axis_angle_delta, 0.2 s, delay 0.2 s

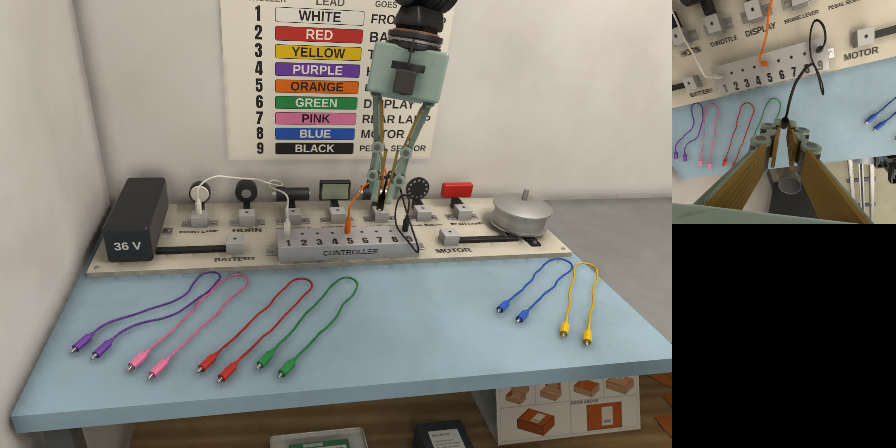R 638 541 1054, -15 13 -98, -35 -93 -7, 11. Base. Camera -120 771 1414, 86 -17 -49, -16 -99 6

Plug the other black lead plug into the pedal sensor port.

position: 7.8 -6.2 2.3; rotation: -0.35 -0.90 0.25 16.4; gripper: 0.0
base: 0.0 0.0 0.0
